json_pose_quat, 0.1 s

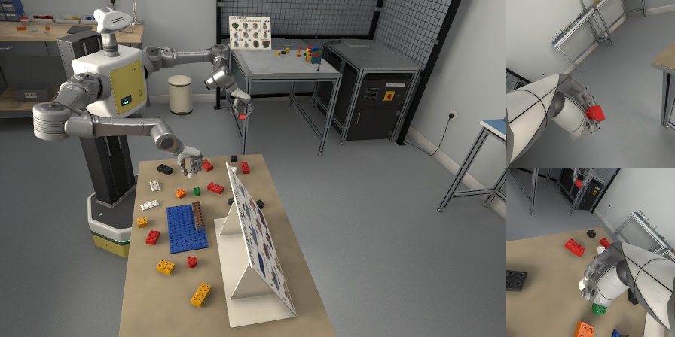R 610 -262 67, -1 0 -100, 52 86 0, 23, tips 15 30 134, 26 69 136, 7 71 135, -11 47 60. L 625 253 97, 0 0 -100, -92 -39 0, 25, tips 15 -29 134, 26 -70 135, 8 -70 135, -11 -47 60. Base. Camera 1192 -1178 884, -26 76 -59, 93 37 7
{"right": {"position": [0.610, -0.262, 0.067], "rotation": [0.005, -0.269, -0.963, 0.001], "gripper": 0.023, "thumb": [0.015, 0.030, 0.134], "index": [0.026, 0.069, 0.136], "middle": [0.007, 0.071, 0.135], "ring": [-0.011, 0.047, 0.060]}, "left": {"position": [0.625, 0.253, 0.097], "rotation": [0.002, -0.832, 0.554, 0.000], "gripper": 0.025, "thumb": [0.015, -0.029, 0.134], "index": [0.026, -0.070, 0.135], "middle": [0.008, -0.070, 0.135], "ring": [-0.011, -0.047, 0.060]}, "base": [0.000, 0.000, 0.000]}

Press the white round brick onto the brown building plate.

{"right": {"position": [0.637, -0.298, 0.072], "rotation": [0.001, -0.352, -0.936, 0.005], "gripper": 0.009, "thumb": [0.018, 0.056, 0.125], "index": [0.024, 0.055, 0.131], "middle": [0.006, 0.059, 0.131], "ring": [-0.011, 0.046, 0.060]}, "left": {"gripper": 0.010, "thumb": [0.010, -0.070, 0.116], "index": [0.023, -0.049, 0.127], "middle": [0.007, -0.053, 0.127], "ring": [-0.011, -0.046, 0.060]}}
